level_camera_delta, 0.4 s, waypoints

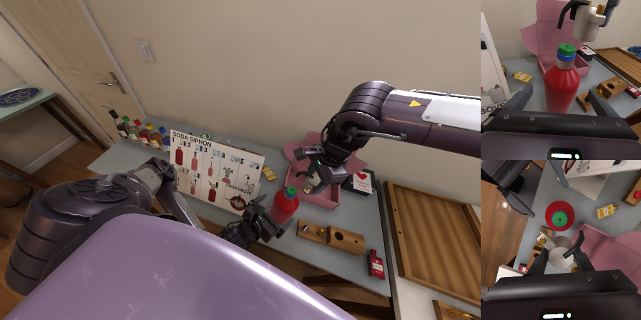R 233 445 259, 0 100 0, -14 0 99, 51. L 127 556 214, 68 42 60, 67 -3 -74, 110. Base. Camera 725, 0 79 62, 100 0 0

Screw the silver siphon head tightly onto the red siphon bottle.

R485489504500495501490 L486540482504499501500
